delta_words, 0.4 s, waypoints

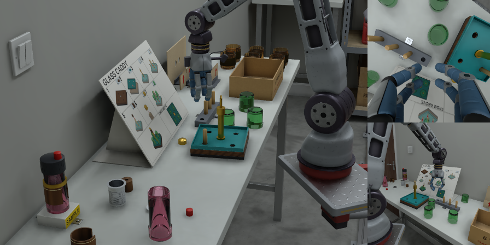R 41 735 1892, 0 100 -1, 20 -1 -98, 26, tips 19 -21 146, 18 21 146, -18 21 146, -18 -21 146. Base. Camera 1672, -1 40 92, 100 2 0

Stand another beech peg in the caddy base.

R right 3 down 18 away 58 tipaway 1 ccw 6 open 1t500500500i500500500m500499500r500500500 B500500500
